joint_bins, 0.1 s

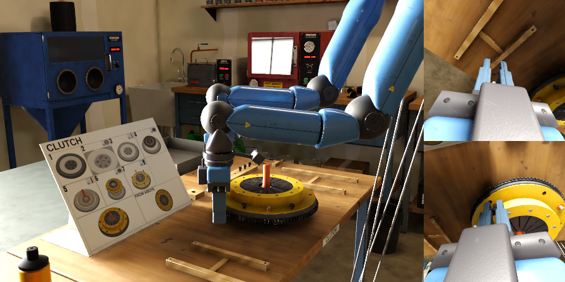R joints -15 19 78 0 -97 46, 534 -93 946, 0 -1 -100, -52 -86 1, 11. L joints 2 16 82 0 -97 -2, 532 233 944, 0 0 -100, 0 -100 0, 17. Torso joints 839. Base. Camera 516 1194 1343, 3 -97 -23, -100 -3 -1

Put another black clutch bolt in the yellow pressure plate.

127 129 122 128 133 129 0 128 128 128 128 128 128 46 128 128 128 128
